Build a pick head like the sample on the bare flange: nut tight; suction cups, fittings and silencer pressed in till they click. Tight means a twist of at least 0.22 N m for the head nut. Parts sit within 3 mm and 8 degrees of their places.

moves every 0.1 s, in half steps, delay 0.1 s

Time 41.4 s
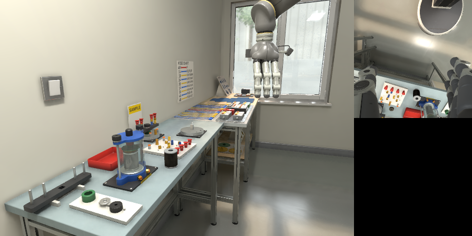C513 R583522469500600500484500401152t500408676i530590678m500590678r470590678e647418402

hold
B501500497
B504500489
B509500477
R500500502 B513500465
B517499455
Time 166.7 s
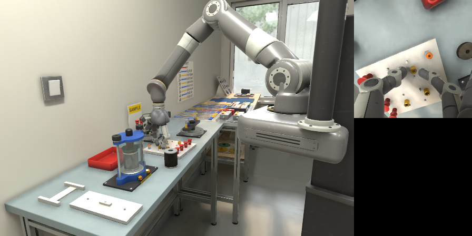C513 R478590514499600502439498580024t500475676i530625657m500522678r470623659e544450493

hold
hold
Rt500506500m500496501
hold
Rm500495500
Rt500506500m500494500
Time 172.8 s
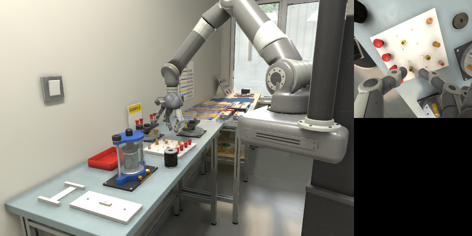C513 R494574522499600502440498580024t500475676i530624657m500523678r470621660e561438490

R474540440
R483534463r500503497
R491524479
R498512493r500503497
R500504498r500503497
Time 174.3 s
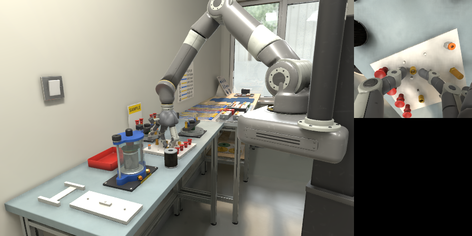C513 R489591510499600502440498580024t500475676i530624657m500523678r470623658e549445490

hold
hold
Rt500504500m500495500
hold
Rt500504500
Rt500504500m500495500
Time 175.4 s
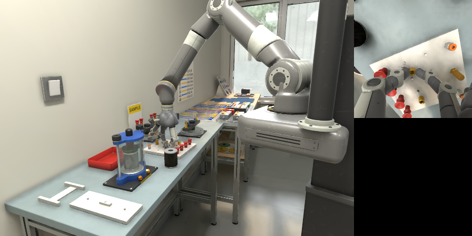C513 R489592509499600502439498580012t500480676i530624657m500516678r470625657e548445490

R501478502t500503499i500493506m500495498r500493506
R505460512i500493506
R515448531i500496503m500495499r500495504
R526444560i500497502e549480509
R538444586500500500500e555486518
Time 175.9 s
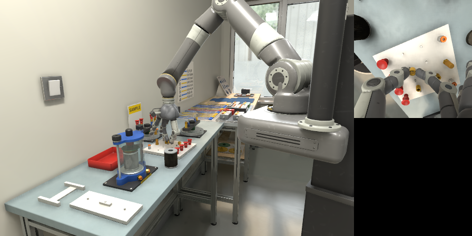C513 R491582514498600502439497579011t500481676i530616664m500515678r470616664e553441489

R544448602i500497502r500498501e554492522
R545454607i500496502e547500525
R546460609e541506525
R550464610i500498501r500497502e536512528
R550468610e532516529
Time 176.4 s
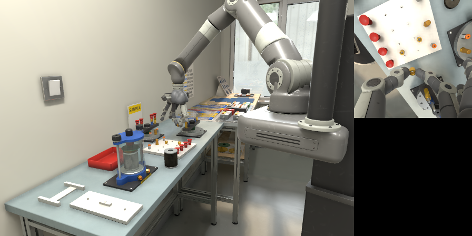C513 R503569543498600502439497579011t500480676i530611667m500515678r470613666e567440495

R548472611e526522534
R543480604e520526534
R539492589e515528531
R529502565e510526525
R517510539
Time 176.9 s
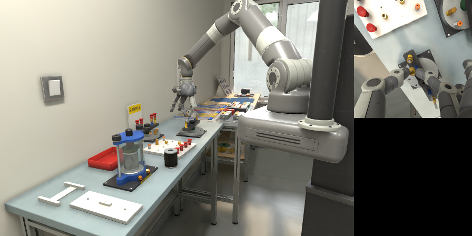C513 R515564570498600501439498579011t500480676i530611667m500515678r470611668e574446504

R508512518
R502506507
hold
hold
R498508501
R497516503498500500500
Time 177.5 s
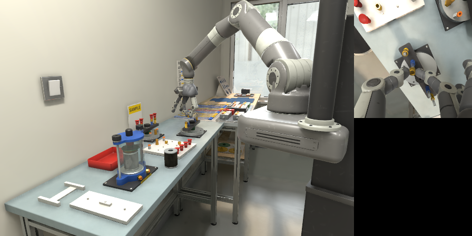C513 R516566574498600502439498579011t500480676i530611667m500515678r470611668e574449507

R500524502
R500528500
R500526500
R500520500
R500512500
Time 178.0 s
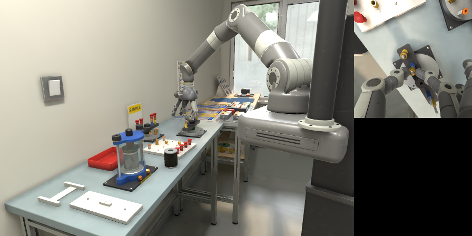C513 R516572574499600501439499580011t500480676i530611667m500515678r470610668e573453509

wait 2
Rt500502499m500497499
Rt500501500m500499500
Rt500499500m500501500
Rt500498500m500502500
Rt500496500m500503500
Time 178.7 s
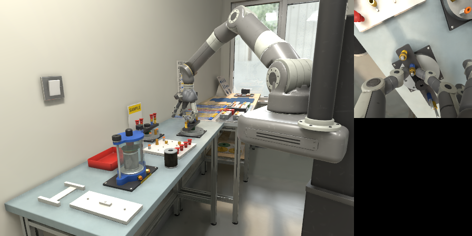C513 R516574574499600501439498580014t500479676i530611667m500516678r470610668e573453510

Rt500495500m500504500
Ri500507495m500506500r500507495
Rt500498500i500510493r500510492
Ri500510493r500511492
Ri500507494r500508494
R500496500i500504496r500505496
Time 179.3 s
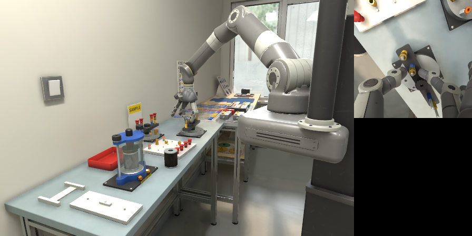C513 R516574574499600501439498580024t500475676i530618662m500522678r470618663e573453510

R500482500
R499466498500502500500i500502498
R492458490500508500500
R482460475498518500500
R466470456500538500500i500501500
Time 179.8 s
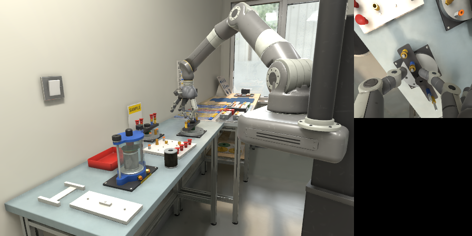C513 R516567573498600501442498581025t500475676i530624657m500523678r470624658e573450507

R450480436500554500500
R441492423500562500500
R438504420500566498500e458480462
R438516420500570498500
R438526418500570500500
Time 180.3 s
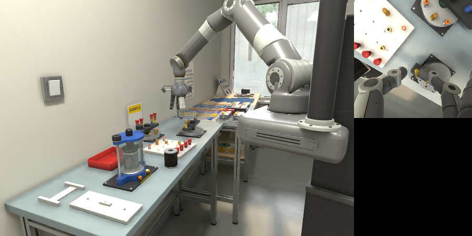C513 R504563558499600502481498598025t500475676i530625657m500523678r470624658e564443497

R438540418500566500500
R443552425502562500500
R457560443502548500500
R471560461500532500500
R486548482500518500500
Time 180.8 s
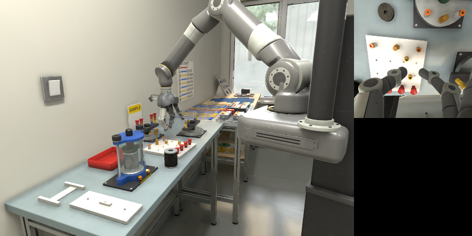C513 R487575536501600503545497589025t500475676i530625657m500523678r470624658e548444489

R494532492
R499514498
R502504500500500502500
hold
R500500500
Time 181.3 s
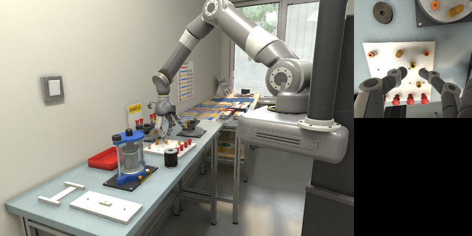C513 R485583533501600502553497585025t500475676i530625657m500523678r470624658e544448490

hold
hold
R500512500
R500524500
R500532500
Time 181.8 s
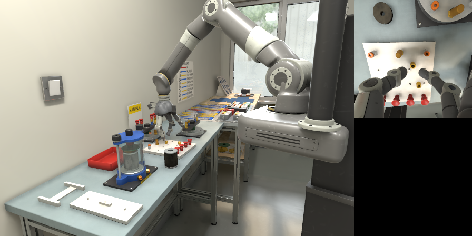C513 R485583533501600502553498585025t500475676i530625657m500523678r470624658e544448490

R500532500
R500526500
R500518500
hold
hold
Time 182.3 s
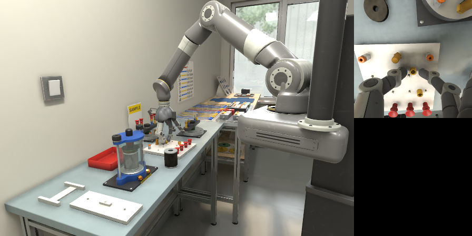C513 R485591533501600502553498585025t500475676i530625657m500523678r470624658e541452492

R500502500
hold
Rt500504500m500495499
Rt500505500m500494499
Rm500494500
Rt500505500m500495500
Rt500505500m500496500
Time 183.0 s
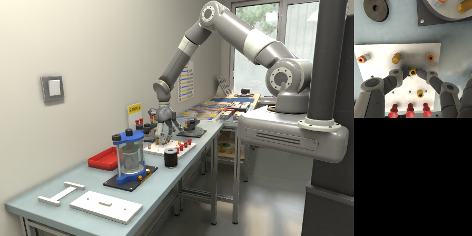C513 R485592533501600502553498585016t500479676i530625657m500518678r470624658e541452492

Rt500501500m500499500
Rt500502499i500498502m500495498r500499501
Ri500495504r500496503
R500500500t500503499i500494505m500494498r500495505
R500484500i500495504r500495504e509492498
R501460502i500494505r500493505e517478492
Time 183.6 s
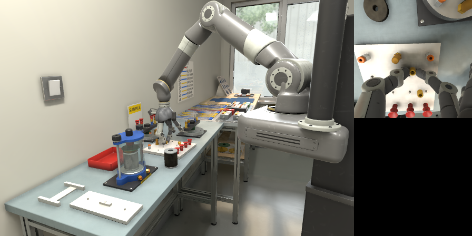C513 R485592533501600502553498585013t500480676i530620661m500516678r470620661e541452492

R507428512500502500500t500504499i500494504e527464484
R516406525500506500500r500494504e536456480
R531402547500510498500e542460488
R544410569500514498500i500497502r500497502
R554430586498516500500
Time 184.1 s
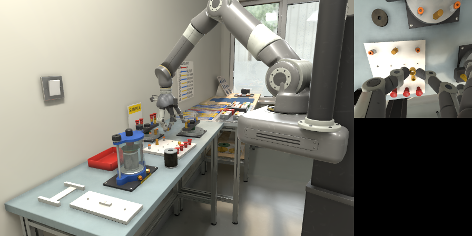C513 R488572539501600503556497583012t500480676i530613666m500516678r470612666e550443489

R561448598498518500500
R566464606500522500500
R567478608500522500500
R569488609500522500500
R567498608500522500500e522542551
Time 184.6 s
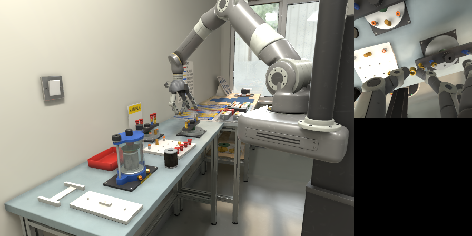C513 R503559562501600502569498572012t500480676i530610668m500516678r470611667e558444495

R567508608500520498500e521552555
R564516603500520500500
R557522591502518500500
R545526574502514500500
R531526547502510499500
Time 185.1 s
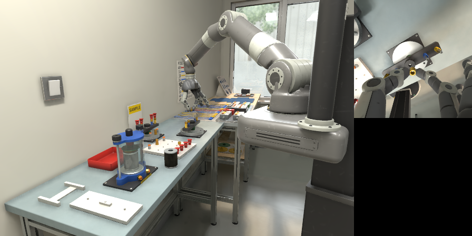C513 R523561594502600501583498556012t500480676i530610668m500516678r470611667e563458510

R516522525502506500500
R506512510502502500500
R501502502
hold
hold
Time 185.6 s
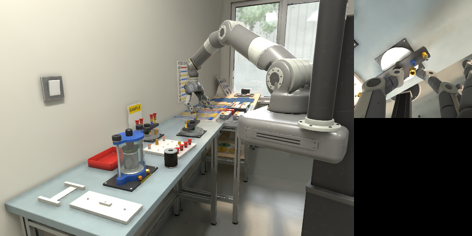C513 R527566601502600501586498552012t500481676i530610668m500516678r470611667e563465514

R502508500500500502500
R503516503499500506500
R503524503
R500528502
R498526500
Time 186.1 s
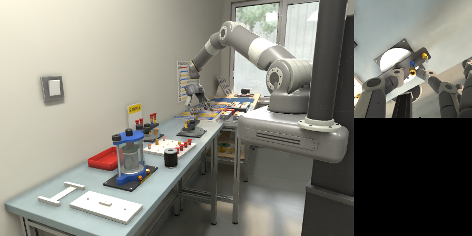C513 R528569601500600501586500552012t500481676i530610668m500516678r470611667e565466515

R500520500
R500512500
hold
hold
hold
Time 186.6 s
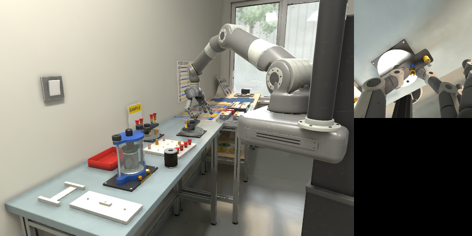C513 R527574601500600501585500552012t500481676i530610668m500516678r470611667e564468516

Rt500503499m500497499
Rt500501500m500499500
Rt500499500m500501500
Rt500498500m500502500
Rt500496500m500503500
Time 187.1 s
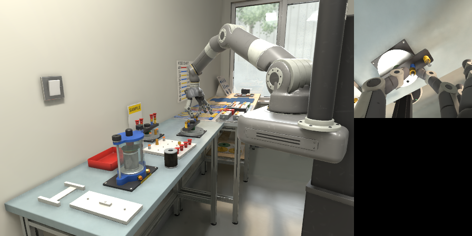C513 R527574601500600501586500552013t500480676i530610668m500517678r470611667e564468516

Rt500495500m500504500
Rt500490500i500507495m500510500r500507495
Rt500492500i500510492r500510493
Ri500511492r500511492
Ri500508494r500507494
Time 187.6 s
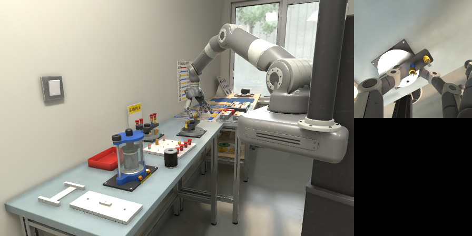C513 R527573601500600501586500552031t500471676i530615664m500525678r470616664e564468516

Ri500505496r500504497
hold
R500498498r500502498
R500482498i500501499
R500464498
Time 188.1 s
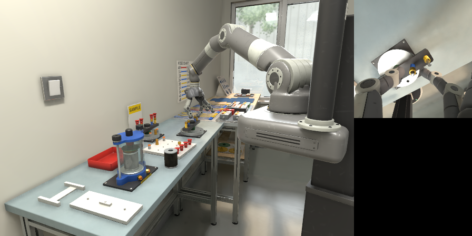C513 R528573601500600501586500552036t500469676i530624657m500528678r470624657e564468516

R498458485500502500500
R495462464500504500500
R489470431500508500500
R484476403500512498500
R482486386500514498500e500422436
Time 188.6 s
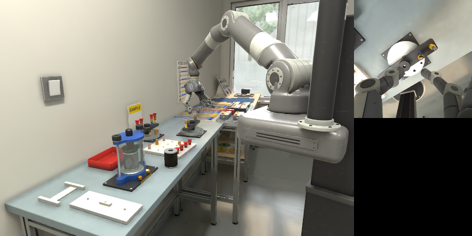C513 R526564590499600501588500548036t500469676i530625657m500528678r470625657e565456509

R479494379499514498500e500430436
R481504380499514498500e496442437
R479512379499514498500
R479518379498514500500
R480524383498514500500
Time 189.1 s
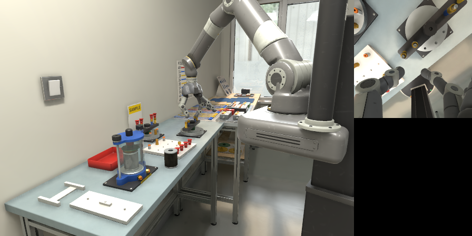C513 R520564557501600502594498535036t500469676i530625657m500528678r470625657e564438491

R481536388499514498500
R482546394499512498500
R485552415499510498500
R490552442498508500500
R496546468
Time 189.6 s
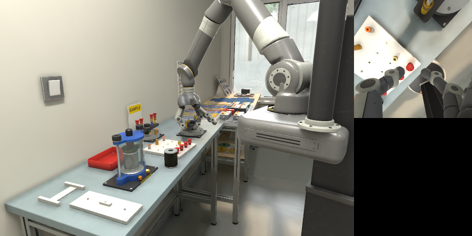C513 R516576530503600501597497524036t500469676i530625657m500528678r470625657e558432480

R499534487
R500516498
R500504500500500500500
hold
hold
R500512500
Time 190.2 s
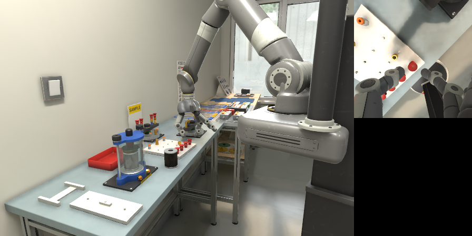C513 R516582527502600501597497523036t500469676i530625657m500528678r470625657e555435481

R500524500
R500532500
R498532501e491518520
R500526500
R502518500
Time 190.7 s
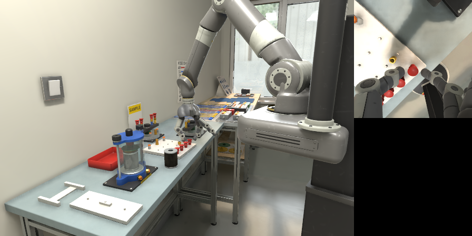C513 R515588527503600501597497523036t500469676i530625657m500528678r470625657e552438485

hold
hold
hold
R500500500
Rt500505500m500495500
Rt500506500m500494500
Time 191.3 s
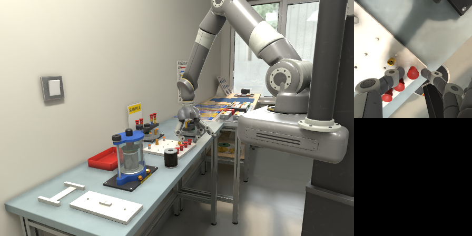C513 R516590527502600501597497523036t500469676i530625657m500528678r470625657e552440486

Rm500494500
Rt500506500m500494500
Rt500506500m500494500
Rt500506500m500494500
Rt500502499m500497498r500500501
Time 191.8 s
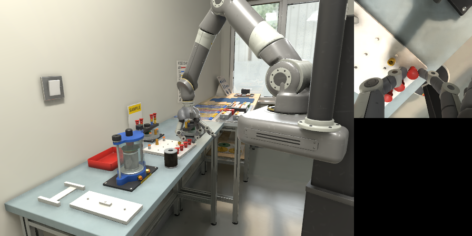C513 R515590527502600501597497523021t500477676i530625657m500520679r470625657e552440486

Rt500502498i500495504m500494497r500495504
R500500500i500493506r500493506
R500492500t500503499i500493506
R500482500i500492506m500495499r500499500
R500470502
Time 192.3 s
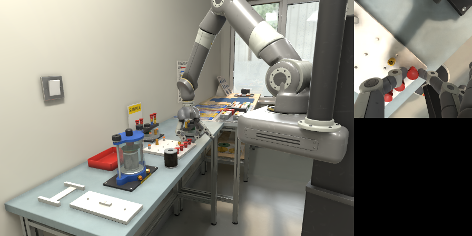C513 R515590527502600501597497523019t500477676i530619662m500519678r470615665e552439486

R500460508i500495503r500503498
R498444531i500497502
R496432555
R493430577
R492436589
